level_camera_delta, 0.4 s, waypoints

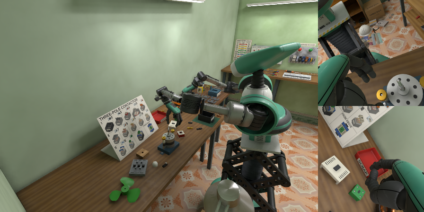R 198 579 1240, 0 100 1, -99 0 12, 0, tips 33 78 94, 29 110 121, 5 40 64, -10 37 58, -22 37 55. L 67 612 970, -12 98 -15, -88 -4 48, 47, tips 15 -16 125, 24 -78 126, 6 -77 125, -10 -40 66, -21 -39 59. Base. Camera 1578, -2 44 90, 100 4 0

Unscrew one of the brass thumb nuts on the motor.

R501500499t500500500i499499500m500500500r500500500l500500500 L500504500501500500498t500497500i500503500m500502500r500500500l500500500 B500501500
